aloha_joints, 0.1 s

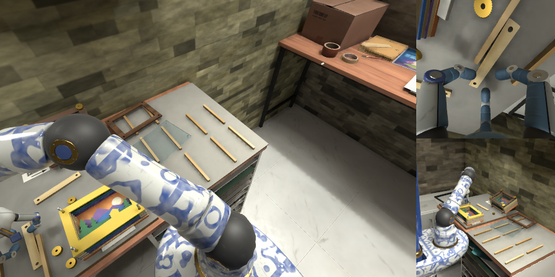R joints -24 51 42 73 -34 68 -25, 446 415 47, 1 0 -100, -5 100 0, 37, tips 0 -27 133, 23 13 133, -23 13 132. Torso joints 543. Base. Camera 0 103 663, 50 -40 -77, -63 -78 0
[-0.419, 0.895, 0.725, 1.278, -0.600, 1.180, -0.442, 0.26, 0.000, -0.027, 0.133, 0.023, 0.013, 0.133, -0.023, 0.013, 0.132, 0.543, 0.000, 0.000, 0.000]

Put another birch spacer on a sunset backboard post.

[-0.421, 0.905, 0.718, 1.285, -0.605, 1.163, -0.437, 0.27, 0.000, -0.027, 0.132, 0.023, 0.014, 0.133, -0.023, 0.014, 0.133, 0.543, 0.000, 0.000, 0.000]
